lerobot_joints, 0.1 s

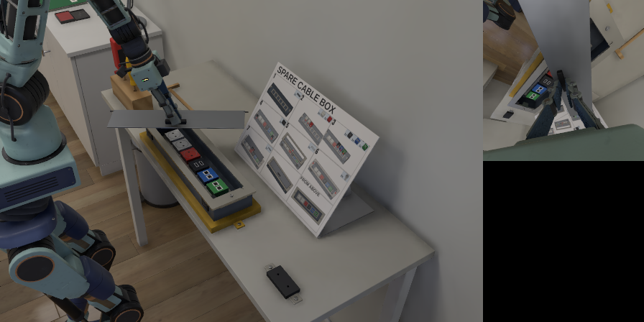R joints 37 16 56 140 -66 33 106, 405 19 164, 31 -21 -93, 53 85 -1, 11. Torso joints 386. Base. Camera -25 -1100 974, 39 67 -64, 87 -50 0
{"j1.pos": 37.2, "j2.pos": 16.1, "j3.pos": 56.0, "j4.pos": 140.5, "j5.pos": -66.0, "j6.pos": 32.9, "j7.pos": 106.0, "grip.pos": 8, "t1.pos": 385.6, "forward.pos": 0.0, "left.pos": 0.0, "turn_left.pos": 0.0}

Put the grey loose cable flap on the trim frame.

{"j1.pos": 35.8, "j2.pos": 15.6, "j3.pos": 54.3, "j4.pos": 140.3, "j5.pos": -63.4, "j6.pos": 35.5, "j7.pos": 112.1, "grip.pos": 0, "t1.pos": 385.7, "forward.pos": -0.1, "left.pos": 0.0, "turn_left.pos": 0.0}
